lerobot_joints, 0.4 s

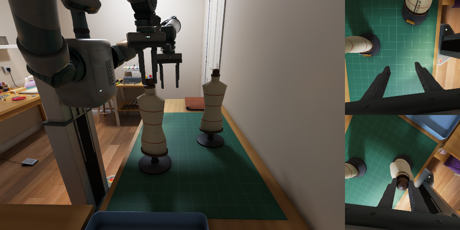R joints 148 34 -121 131 -49 69 137, 389 -151 393, 0 -1 -100, -88 -48 0, 31. L joints 120 36 -104 132 -70 74 16, 427 118 308, 2 -7 -100, -97 -26 0, 68. Torso joints 699. Base. Camera 563 -780 528, -13 91 -40, 99 13 -2
{"right_j1.pos": 147.7, "right_j2.pos": 33.8, "right_j3.pos": -121.1, "right_j4.pos": 131.4, "right_j5.pos": -49.3, "right_j6.pos": 68.6, "right_j7.pos": 137.2, "right_grip.pos": 24, "left_j1.pos": 120.0, "left_j2.pos": 36.5, "left_j3.pos": -104.0, "left_j4.pos": 132.0, "left_j5.pos": -70.4, "left_j6.pos": 73.7, "left_j7.pos": 15.7, "left_grip.pos": 53, "t1.pos": 698.9, "forward.pos": 0.0, "left.pos": 0.0, "turn_left.pos": 0.0}

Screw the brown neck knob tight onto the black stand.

{"right_j1.pos": 147.8, "right_j2.pos": 33.9, "right_j3.pos": -121.2, "right_j4.pos": 131.3, "right_j5.pos": -49.2, "right_j6.pos": 68.6, "right_j7.pos": 137.5, "right_grip.pos": 47, "left_j1.pos": 120.0, "left_j2.pos": 36.5, "left_j3.pos": -104.0, "left_j4.pos": 132.0, "left_j5.pos": -70.4, "left_j6.pos": 73.7, "left_j7.pos": 15.7, "left_grip.pos": 53, "t1.pos": 698.9, "forward.pos": 0.0, "left.pos": 0.1, "turn_left.pos": 0.0}
